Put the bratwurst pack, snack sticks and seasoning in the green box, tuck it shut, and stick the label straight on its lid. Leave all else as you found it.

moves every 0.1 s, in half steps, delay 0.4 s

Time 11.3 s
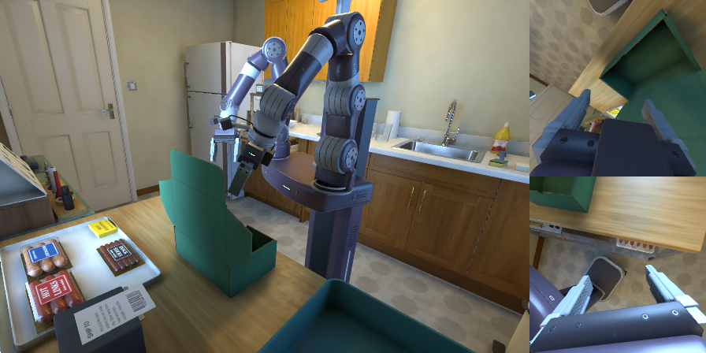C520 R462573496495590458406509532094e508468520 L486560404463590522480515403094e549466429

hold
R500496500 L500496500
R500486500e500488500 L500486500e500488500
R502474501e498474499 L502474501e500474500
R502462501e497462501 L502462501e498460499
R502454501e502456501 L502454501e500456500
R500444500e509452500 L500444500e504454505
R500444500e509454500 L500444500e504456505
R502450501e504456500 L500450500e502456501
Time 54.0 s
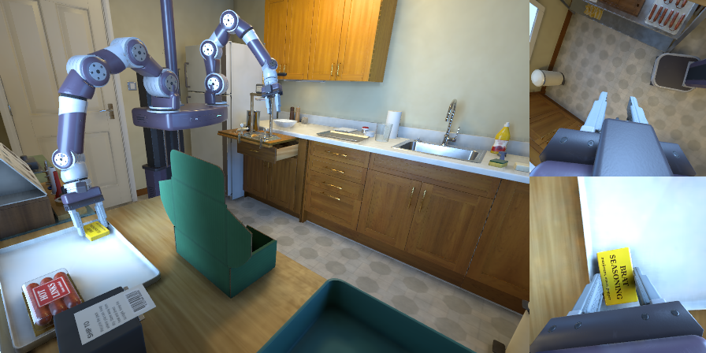C520 R371611420527594479439500421054e367493457 L513531571513592462413529540038e457430602

hold
hold
R499472502
R502444501
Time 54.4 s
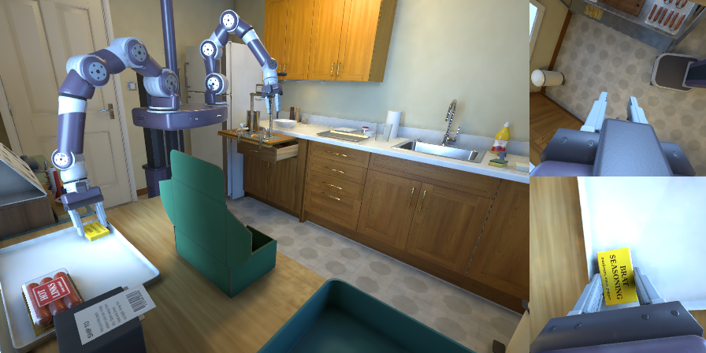C520 R371611420527594479439500421054e367493457 L513531571513592462413529540038e457430602

R505422503
R514414507502500501500
R536416514508500502500
R560426520512500504500
R582442525515500506500
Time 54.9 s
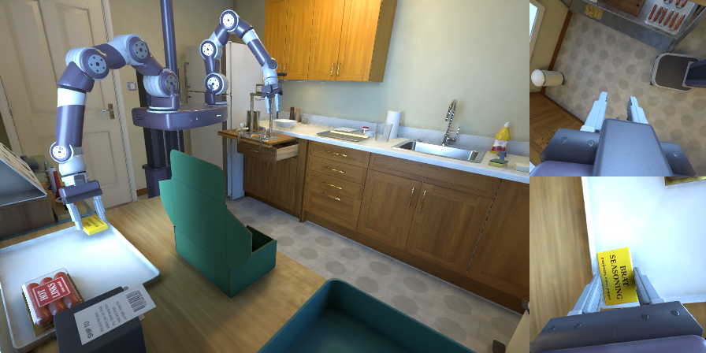C520 R371604420527594479439499421054e367488458 L513531571513592462413529540038e457430602

R595454530519500508500
R600460532520502508500
R600460534519502508500
R600462532517502507500
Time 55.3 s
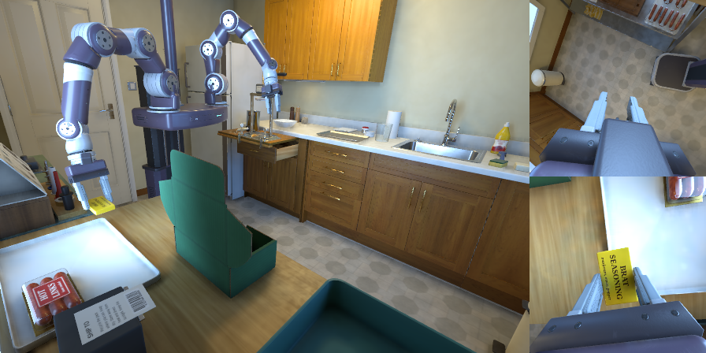C520 R380588423524596483439502421054e373471460 L513531572513592462413529540038e457430602

R601464531515502506500
R604468525513502505500
R607474520510502503500
R610478515506502501500
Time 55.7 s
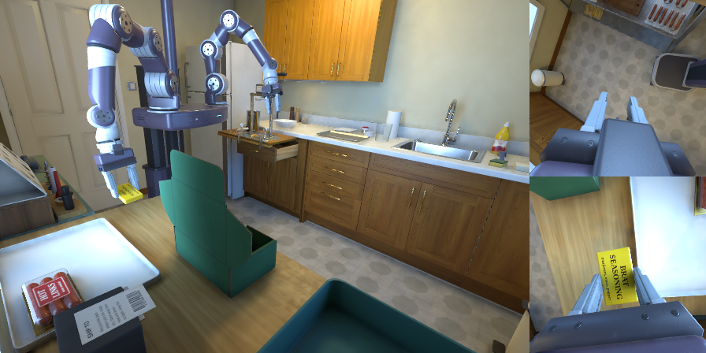C520 R400580429518598495437508423054e389460458 L514531571513592462413529540038e457430602

R611482508
R610488501499502497500
R609494490496502495500
R608502475491502495500
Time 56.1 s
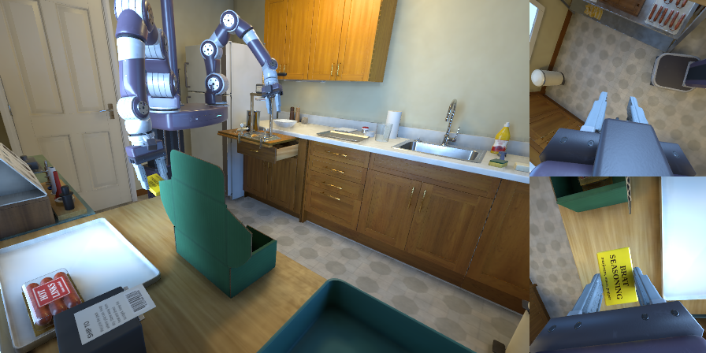C520 R422574434515599503436512424054e406454459 L514531571513592462413529540038e457430602

R603508459489502494500
R596514442486502493500
R586518430484502492500
R579522422481502492500
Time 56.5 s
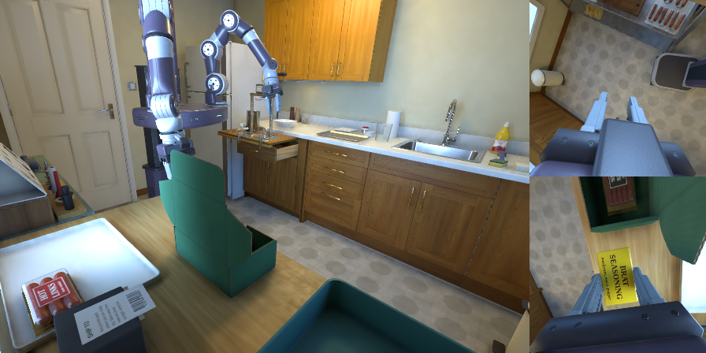C520 R445573433515599502435512425054e420454461 L514531572513592462413529540038e457430602

R575524417480502492500
R571524417480502492500
R566522422480502492500
R552516439484502492500
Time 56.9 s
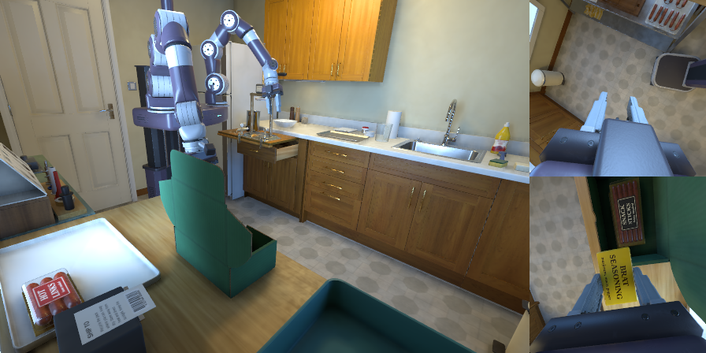C520 R464576421519598493434507425054e431462459 L514531571513592462413529540038e457430602

R535510460489502494500
R518502478493502496500
R509498491
hold
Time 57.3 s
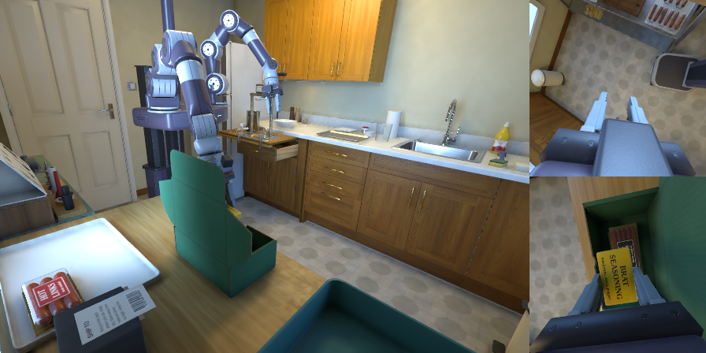C520 R478582404523595481433501425054e437475455 L514531571513592462413529540038e457430602

R499498502
hold
hold
hold
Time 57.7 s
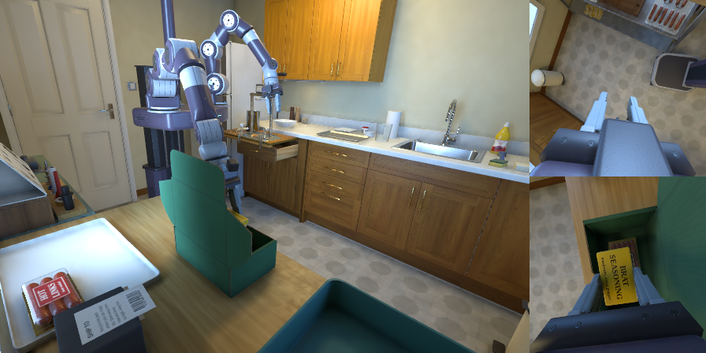C520 R482583400525594477433500426054e439480454 L514531571513592462413529540038e456430602

hold
R496496503
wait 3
R486508493498498499500
R475522483
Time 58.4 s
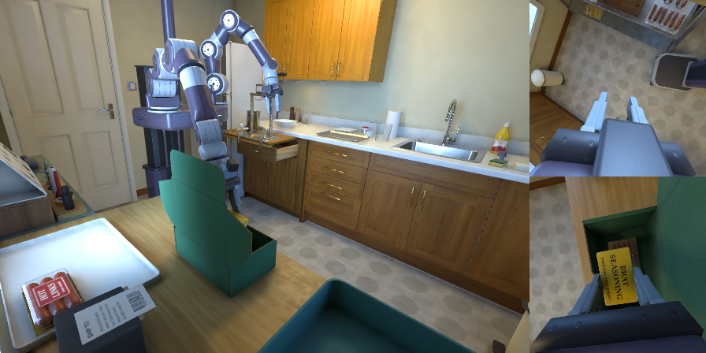C520 R482583400525594477433500426054e439480454 L514531571513592462413529540038e457430602

R474540482
R481550488
R491550495
R496544500
R498534504
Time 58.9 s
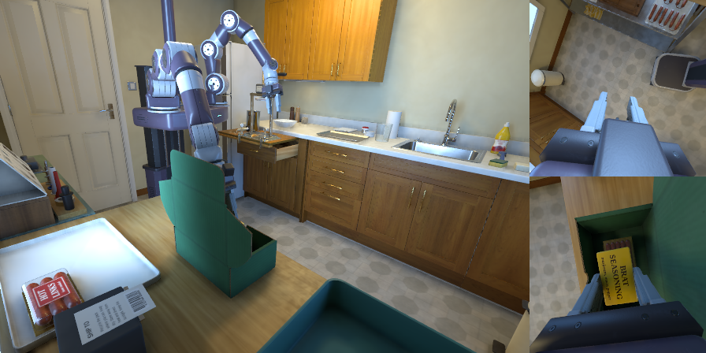C520 R479585398525594477433500425054e437483453 L514531572513592462413529540038e457430602

R498526504
R498512504
R499502502500500500512
hold
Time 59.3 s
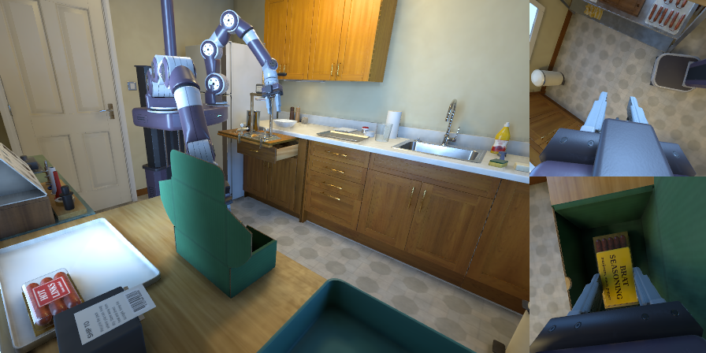C520 R477597396525594477433500425054e437492451 L514531571513592462413529540038e457430602

hold
hold
hold
hold
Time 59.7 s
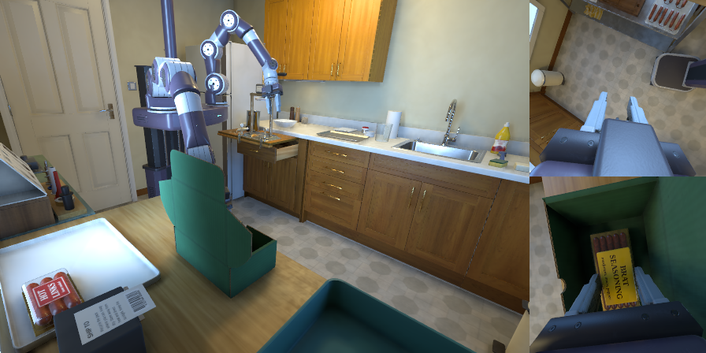C520 R477600396525594477433500425066e437495450 L514531571513592462413529540038e457430602

R500470504
R502442505
R504418509497496501500
R504412514497490501495
R504420522494476503500
R502436530490460506490
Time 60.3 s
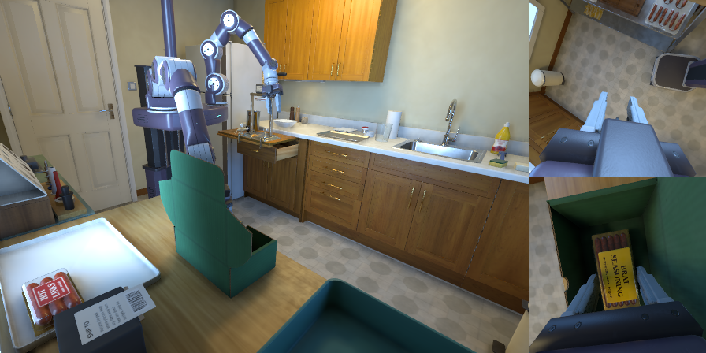C520 R477596396525594477433500425066e437494450 L514531571513592462413529540038e457430602

R500454534487448507500
R499466536487442507495
R498472538486438509500
R498472538485438508495
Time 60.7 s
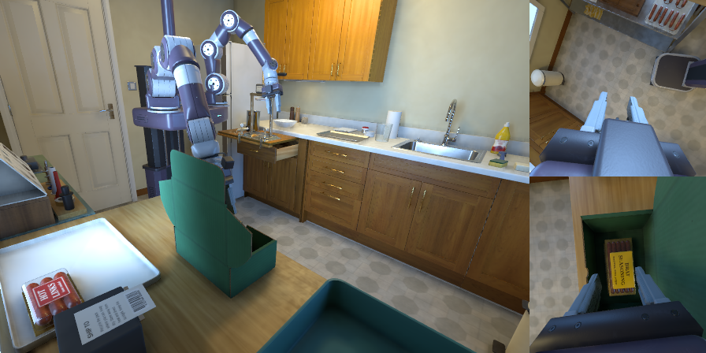C520 R478580399527593476442496418056e436479454 L514531572513592462413529540038e457430602

R497474539485440508500
R497474539485440508495
R498474538486440509500
R498474538485440508497
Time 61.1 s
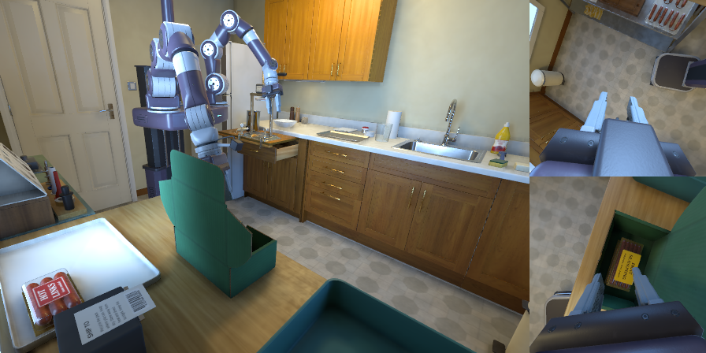C520 R478574405530593478475485404051e435470458 L514531571513592462413529540038e457430602

R496474538485440508500
R496474538485440508500
R497476539485440508500
R497476539483440507500
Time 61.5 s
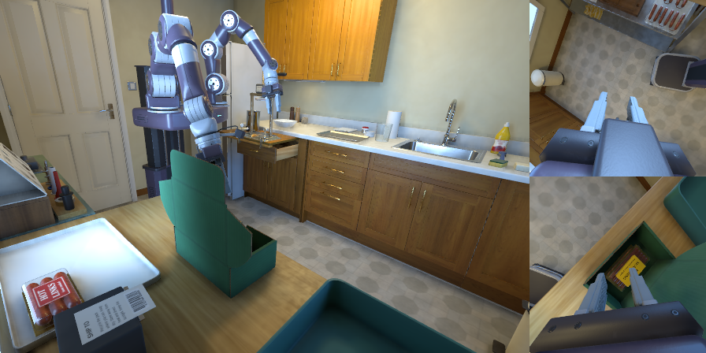C520 R478568413534592481523472407038e433464462 L514531572513592462413529540038e457430602

R497476541484440505500
R495476540484440505500
R496478538483440507500
R496478538483440507500
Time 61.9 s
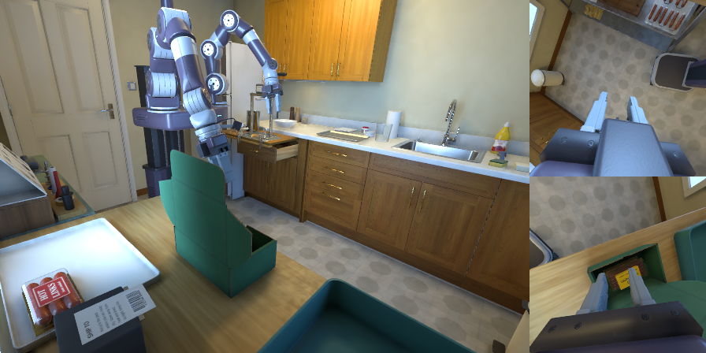C520 R477564421536592485561464429038e431459467 L514531572513592462413529540038e457430602

R495478540483440507500
R495476540483442507500
R495476540483442507500
R496478538484440505500
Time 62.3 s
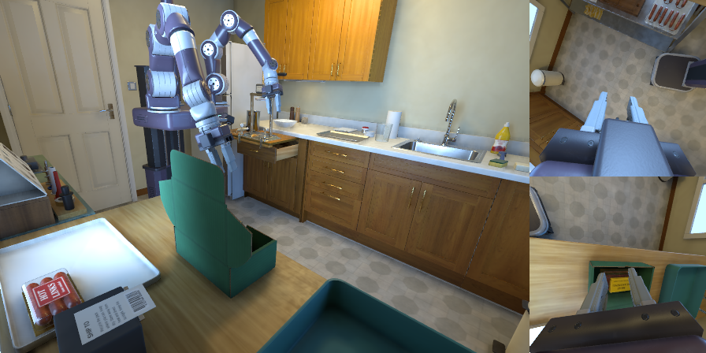C520 R477559429538592489586461467038e428455472 L514531572513592462413529540038e457430602

R494478537484440505500
R494478537482440504500
R496478538482442504500
R496476538481442501500
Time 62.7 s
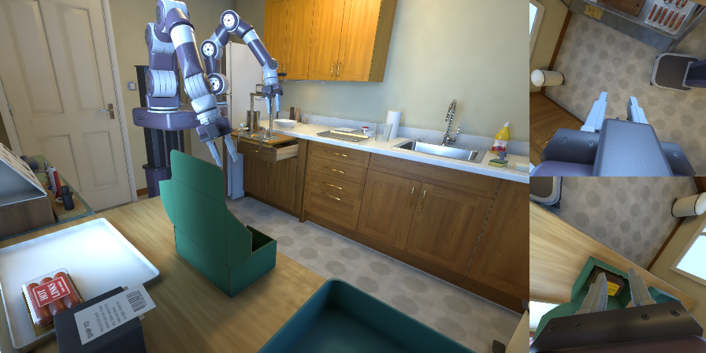C520 R476555436537592492593463505038e426451478 L514531572513592462413529540038e457430602

R496476538481442501500
R495476540482440500500
R497476539481440497500
R497476537481440497500
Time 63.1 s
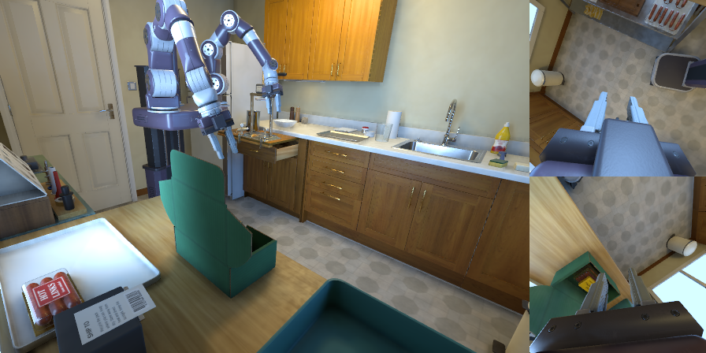C520 R475550444537593496580471552038e424448484 L514531572513592462413529540038e457430602

R497478537481442497500
R496478538482442495500e485484524
R497476539482440495500
R498476538482440495500
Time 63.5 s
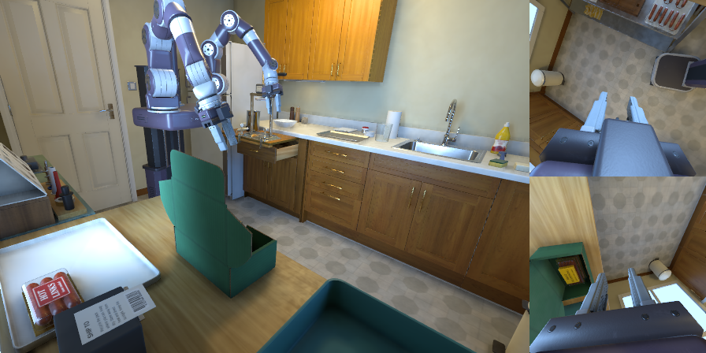C520 R475546451539592498554479581038e421445490 L514531572513592462413529540038e457430602

R496478538481440497500
R496476538480442496500
R496476538480442494500
R496478538482442495500
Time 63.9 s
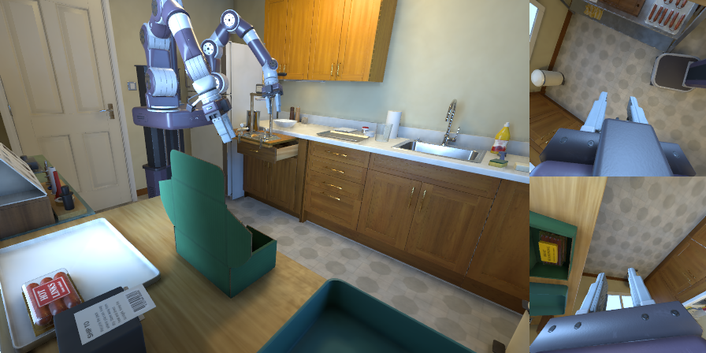C520 R474542459541591502515491598038e417442496 L514531572513592462413529540038e457429602

R496478538481440497500
R496476538481440497500
R496476538481440497500
R497478537482442495500
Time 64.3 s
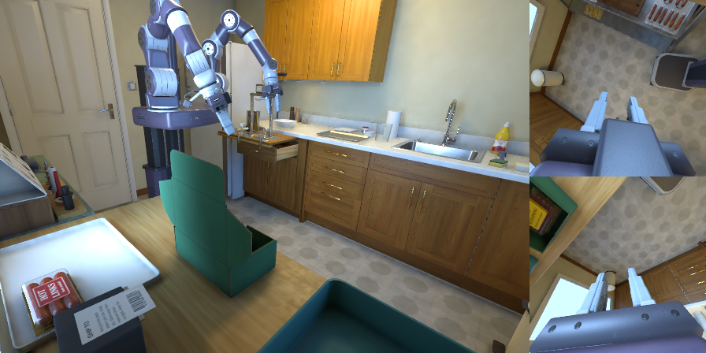C520 R474537468542590507468508594038e413441502 L514531572513592462413529540038e457429602

R495480536484446496500
R495482531486452497500
R497486523488462498500
R497490514492474498500
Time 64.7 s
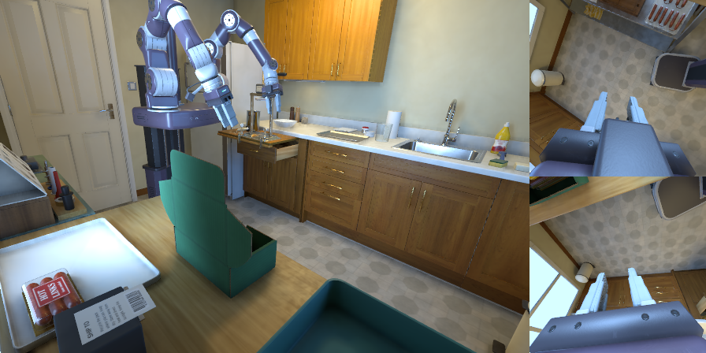C520 R473532476540591511432521570038e411437506 L514531572513592462413529540038e457429602

R498494508
R500496504500496500500
R499498502500498500500
hold
